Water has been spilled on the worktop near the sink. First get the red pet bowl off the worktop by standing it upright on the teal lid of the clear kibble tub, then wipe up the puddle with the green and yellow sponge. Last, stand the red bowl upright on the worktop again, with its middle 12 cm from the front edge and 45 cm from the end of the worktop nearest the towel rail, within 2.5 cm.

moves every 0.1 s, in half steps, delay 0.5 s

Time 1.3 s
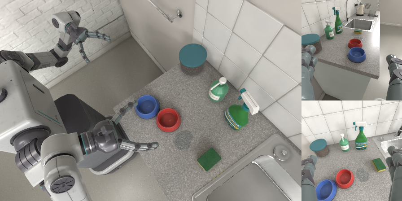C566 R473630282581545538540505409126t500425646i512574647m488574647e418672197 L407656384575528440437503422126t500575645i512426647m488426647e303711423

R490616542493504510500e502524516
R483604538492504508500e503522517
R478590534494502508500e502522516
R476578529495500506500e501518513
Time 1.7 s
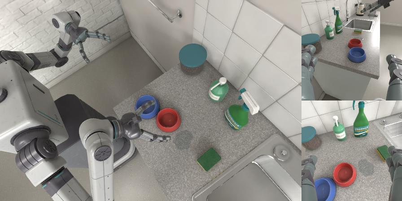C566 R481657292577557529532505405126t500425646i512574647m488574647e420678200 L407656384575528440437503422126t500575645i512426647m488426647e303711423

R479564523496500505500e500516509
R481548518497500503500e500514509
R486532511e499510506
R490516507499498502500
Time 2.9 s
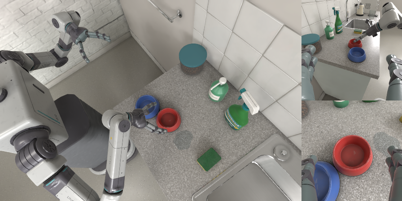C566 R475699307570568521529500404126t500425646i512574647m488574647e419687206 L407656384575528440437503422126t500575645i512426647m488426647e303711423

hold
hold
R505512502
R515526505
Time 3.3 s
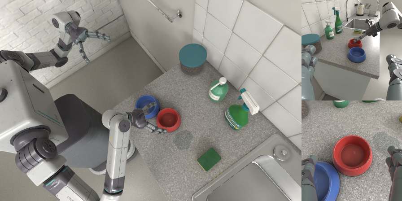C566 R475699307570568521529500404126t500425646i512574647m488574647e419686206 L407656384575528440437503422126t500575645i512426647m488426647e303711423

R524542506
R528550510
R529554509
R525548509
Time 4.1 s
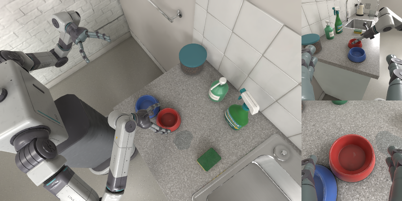C566 R479707309570568521528500404126t500425646i512574647m488574647e418689207 L407656384575528440437503422126t500575645i512426647m488426647e303711423

hold
hold
Rt500503500i500498500m500498500
Rt500508500i500492500m500492500
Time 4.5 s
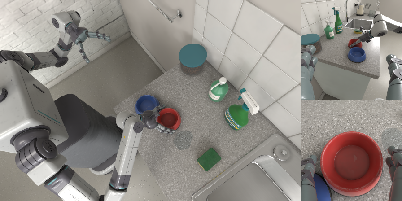C566 R484716310570568521529500404126t500425646i512574647m488574647e418691208 L407656384575528440437503422126t500575645i512426647m488426647e303711423

Rt500512500i500488500m500488500
Rt500511500i500489500m500489500
Rt500503500i500490499m500502499
Rt500497501i500499500m500499501
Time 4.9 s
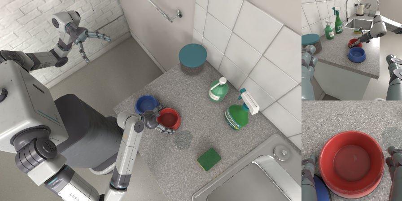C566 R484716310570568520528500404126t500425646i512574647m488574647e418692209 L407656384575528440437503422126t500575645i512426647m488426647e303711423

Rt500504502i500499501m500493502
Rt500511503i500495502m500489502
Rt500515503i500490502m500487502
Rm500487502
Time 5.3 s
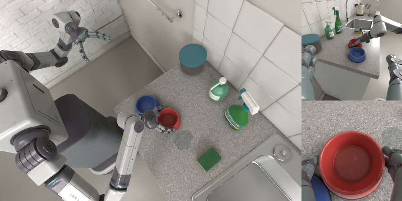C566 R484716310570568520528500404114t500434645i512562647m488567646e418692209 L407656384575528440437503422126t500575645i512426647m488426647e303711423

R497492501t500515502i500490501m500486502
R500478504
R505462513t500514502
R513446530500498500500e525516542
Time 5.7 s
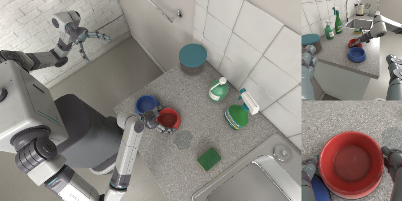C566 R484716310570568520528500404113t500433646i512561647m488566647e418692209 L407656384575528440437503422126t500575645i512426647m488426647e303711423

R519438546500496500500e535522564
R527434562500492500500
R533434574501490498500
R537438580501486498500
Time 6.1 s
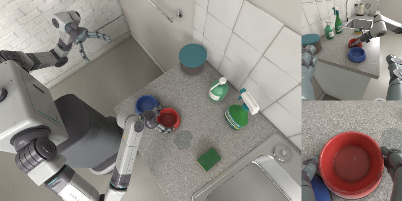C566 R484715310570569520528500404111t500434646i512559647m488565646e418692209 L407656384575528440437503422126t500575645i512426647m488426647e303711423

R539442585500484500500
R539446585500484500500e540496592
R540448588501484498500e535492594
R539454590501482498500e532486591
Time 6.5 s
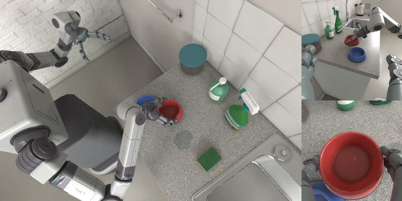C566 R489703319569569522530500405111t500434646i512559647m488565646e425695220 L407656384575528440437503422126t500575645i512426647m488426647e303711423

R541456589501482498500e530478586
R541462589501482498500e532462576
R542464593503482499500e532448571
R543470591502484501500e524452574
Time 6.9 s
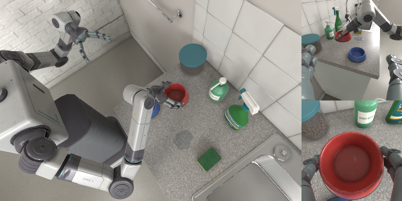C566 R497692336567569529540500408111t500434646i512559647m488565646e435694239 L407656384575528440437503422126t500575645i512426647m488426647e303711423

R543476591500484500500e513462583
R542486593501484498500e512456580
R543496591503486499500e509450572
R538514576503492499500
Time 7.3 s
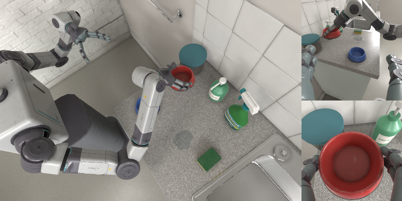C566 R506684356563569537551499414111t500434646i512559647m488565646e441689256 L407656384575528440437503422126t500575645i512426647m488426647e303711424

R529530559501496498500
R517538536501498498500e495490531
R507534514e501492507 L497496497
R502528501e502498496
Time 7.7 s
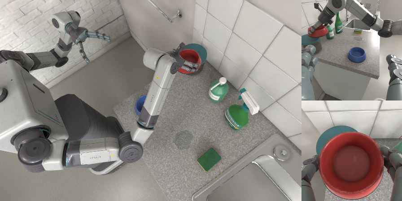C566 R515679376558569544561500421111t500434646i512559647m488565646e445680272 L407656384575528440437503422126t500575645i512426647m488426647e303711423

R500516496
R497508497
R499506497
hold
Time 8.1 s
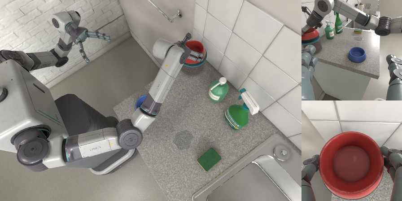C566 R522684389556569546564499423111t500434646i512559647m488565646e445674283 L407656384575528440437503422126t500575645i512426647m488426647e303711423

hold
R499498497500500500500
hold
hold
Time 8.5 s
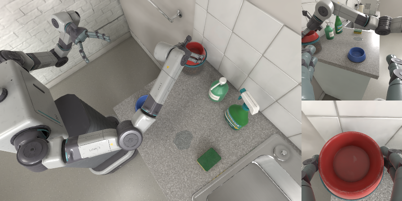C566 R522688390556568547564500423111t500434646i512559647m488565646e446673282 L407655384575528440437503422126t500575645i512426647m488426647e303711423

hold
R497496497
hold
R498496499
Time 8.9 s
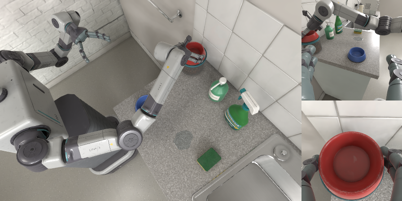C566 R522688390556568547564501423111t500434646i512559647m488565646e446673282 L407656384575528440437503422126t500575645i512426647m488426647e303711423

hold
Ri500492500
Rt500506501i500496500m500494501
Rt500499500i500500501m500501500
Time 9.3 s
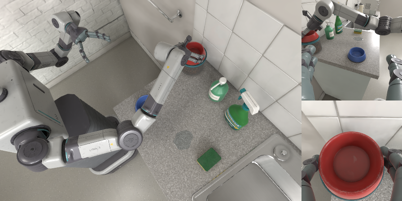C566 R522688390556568547564501423111t500434646i512559647m488565646e446674282 L407656384575528440437503422126t500575645i512426647m488426647e303711423

Ri500501500
Rt500499500i500501500m500502500
Rt500498500i500502500m500502500
Rt500497500i500503500m500503500
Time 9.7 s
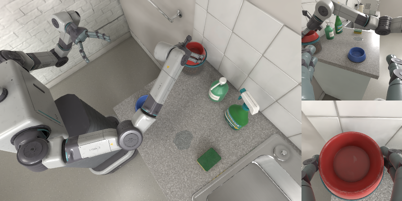C566 R522688390556568547564500423111t500434646i512559647m488565646e446673282 L407656384575528440437503422126t500575645i512426647m488426647e303711423

Rt500496501i500508501m500507501
Rt500495500i500509500
Ri500509499m500503500
hold
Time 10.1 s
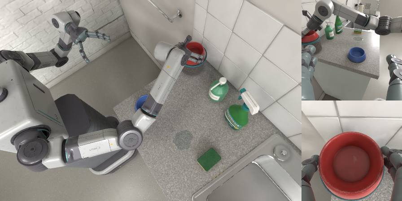C566 R522688390556568547564500423115t500432646i512561647m488567646e446673282 L407656384575528440437503422126t500575645i512426647m488426647e303711423

Rm500499500
hold
hold
R489490486t500504500i500497500m500497500
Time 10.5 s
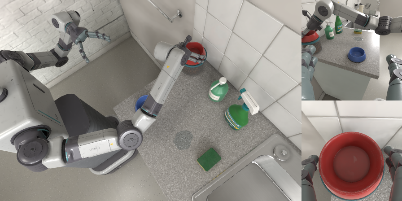C566 R522688390556568547564500423126t500427646i512569648m488575647e446673282 L407656384575528440437503422126t500575645i512426647m488426647e303711423

R477478472t500509500i500491500m500491500
R467464452t500512500i500488500m500488500
R463452435t500511500i500489500m500489500
R466452415t500508500i500489500m500489500
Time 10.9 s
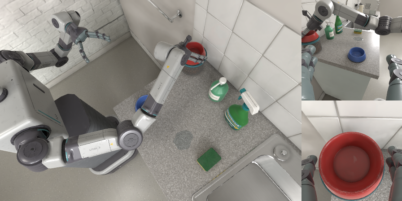C566 R522688390556568547564500423126t500425645i512573647m488574647e446673282 L407656384575528440437503422126t500575645i512426647m488426647e303711423

R469458398t500506500i500491500m500491500
R476470391t500505500i500496500m500496500e500510412
R486478384t500504500i500501500m500501500e493508407
R492490385499502502500t500499500i500497500m500497500e488506405
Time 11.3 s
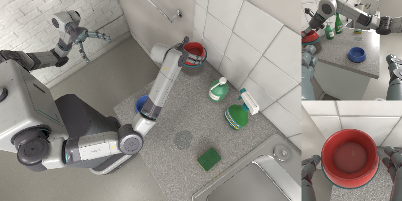C566 R518684385556568547564500423114t500434646i512565647m488565647e447675276 L407656384575528440437503423126t500575645i512426647m488426647e303711423

R498494381i500498500m500499500e481500400
R500504382t500503500m500497500e475500399
R504506383500500500500t500506500i500497500m500497500
R507512385t500502500i500499500m500499500
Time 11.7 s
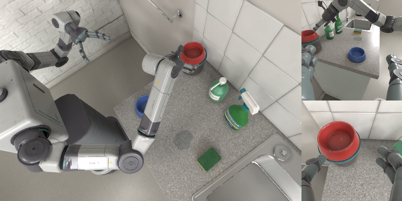C566 R512676366557567547564500423094t500443646i512554647m488554647e448676258 L407656384575528440437503423126t500575645i512426647m488426647e303711423

R509514386501502498500t500502500i500498500m500498500
R512520385t500507500i500494500m500495500
R513522388t500500499i500501500m500501500
R515526388
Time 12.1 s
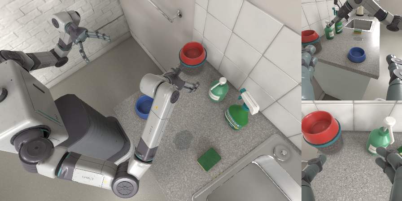C566 R512675342557568547563500423092t500443646i512553647m488553647e444676237 L407655384575528440437503423126t500575645i512426647m488426647e303711423

R513526392500502500500
R512526400
R511524417
R511526422e465360471
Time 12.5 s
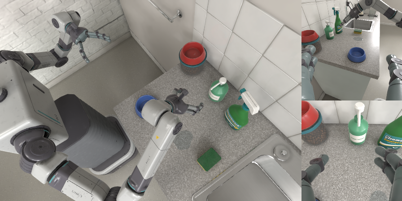C566 R514679318558567547563500422084t500449646i512550647m488550647e435672215 L407656384575528440437503423126t500575645i512426647m488426647e303711423

R515530408e465376485
R518532392501502498500e463424486
R518542390
R517542398501502498500
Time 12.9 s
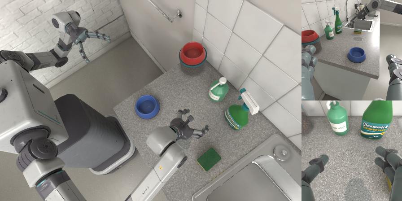C566 R517685296558567546562500421088t500447645i512552647m488552647e423655196 L407656383575528440437503423126t500575645i512426647m488426647e303711423

R513546407
R507546424
R501542448501500498500
R497532468
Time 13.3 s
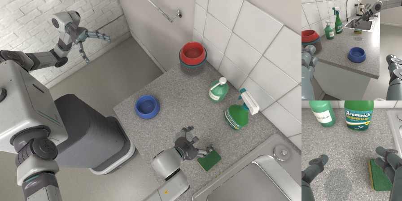C566 R520692277559567546562500421088t500447645i512552647m488552647e416630192 L407656384575528440437502422126t500575645i512426647m488426647e303711423

R496516485
hold
hold
hold
